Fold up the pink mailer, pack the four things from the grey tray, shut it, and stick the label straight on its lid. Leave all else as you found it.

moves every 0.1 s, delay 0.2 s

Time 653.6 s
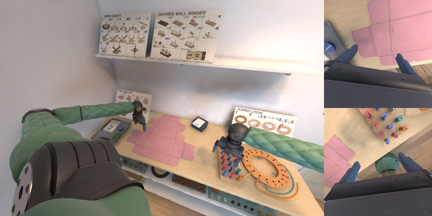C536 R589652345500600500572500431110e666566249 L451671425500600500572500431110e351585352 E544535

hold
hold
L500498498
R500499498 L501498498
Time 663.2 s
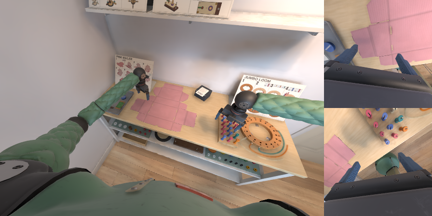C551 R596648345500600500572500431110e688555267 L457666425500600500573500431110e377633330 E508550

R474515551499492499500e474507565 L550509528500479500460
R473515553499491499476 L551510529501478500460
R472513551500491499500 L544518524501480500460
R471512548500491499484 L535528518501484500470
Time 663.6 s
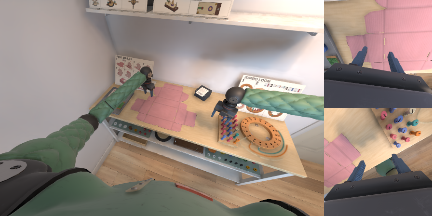C550 R589652359500600499578499437077e682558284 L471669434500600499585500447049e392636338 E508550

R471511549501491499500e464511554 L521542509501490499500
R472512550501491499484e462509552 L507548503
R473513549500491499500 L499534499
R472515551500491498483 L499514499501500500500
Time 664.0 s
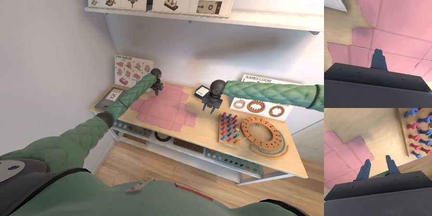C551 R577658380502600498585497448044e668561305 L486681441500600499594500467000e409639340 E508550

R473515552500491498500
R474516551500491499489e454513543
R476523544500492499500
R480534535501494499500
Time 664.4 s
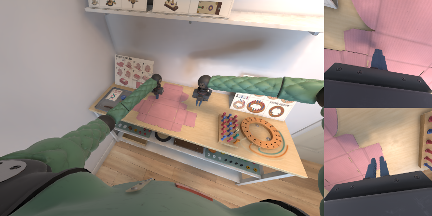C551 R567665401504600498591495459011e654565323 L486690441500600500595500468000e411641338 E508550

R488547520501496500500
R497550507e476532510
R501534499
R501513498
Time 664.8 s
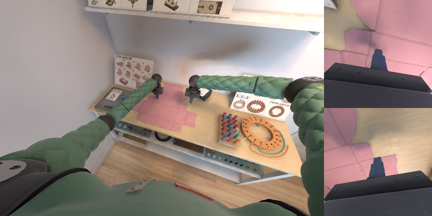C551 R559679416505600498594494468000e639573334 L486690441500600500595500468000e411641338 E508550

hold
hold
hold
hold
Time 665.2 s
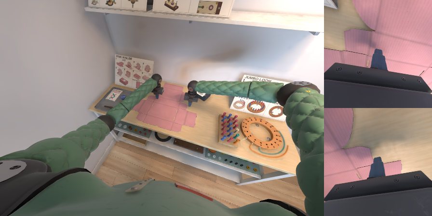C551 R559688416505600498595495468000e636577334 L486690441500600500595500468000e411641338 E508550

L499498499
R499497498
R499497498
hold
hold
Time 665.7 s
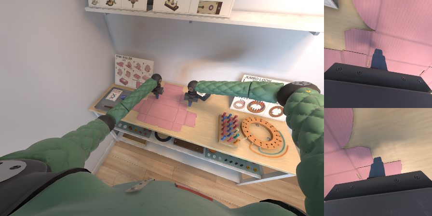C551 R559688416505600498595495468000e637577334 L486690441500600500595500468000e411641338 E508550

L500498499
R499506500 L500502499
R499520501 L501509499
R498526500 L501514499
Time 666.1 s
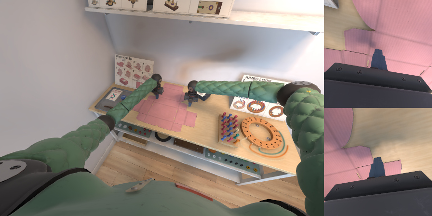C551 R559688416505600498595495468000e637577334 L486690441500600500595500468000e411641338 E508550

R498520500 L500513500
R495508501 L499509500
R492502501 L499507499
R490501502 L499506498
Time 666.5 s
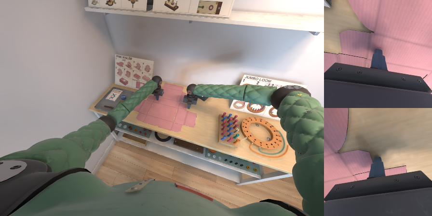C551 R559696416505600498595495468000e634583335 L486695441500600500595500468000e412642337 E508550

R492499501
R495495501501500501500e493500505
R495488501502500503500
R493481502503500508500
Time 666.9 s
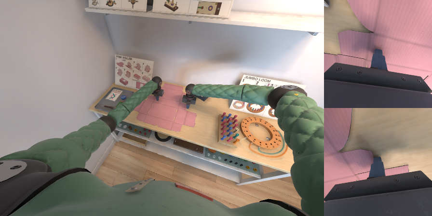C551 R557696418505600498594494468000e632584337 L486696442500600500595500468000e413643338 E508550

R490477502504500513500
R486476503506500516500
R480476505506500518500
R473480507505500515500
